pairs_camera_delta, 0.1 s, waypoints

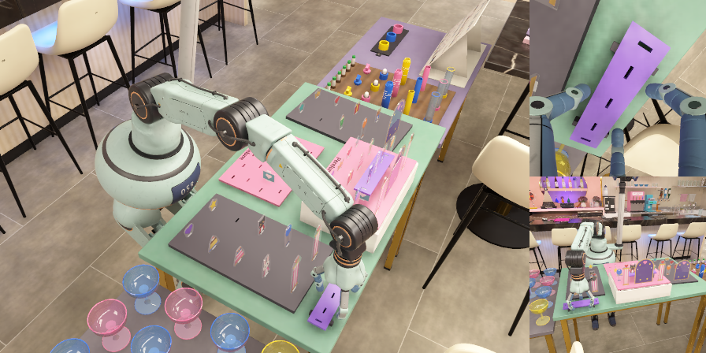R 175 285 1141, -2 72 69, 86 36 -36, 78, tips 0 -47 146, 41 24 147, -41 23 147. Base. Camera 1019, 1 -72 -69

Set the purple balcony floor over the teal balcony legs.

position x=-1 y=+3 z=+3 rotation rx=+0.0 ry=-0.4 rz=-0.4 grip=-9 thumb thumb_x=+0 thumb_y=+5 thumb_z=+0 index index_x=-4 index_y=-3 index_z=+0 middle middle_x=+4 middle_y=-2 middle_z=+0 | base forward=+0 left=+0 turn_left=+0.0
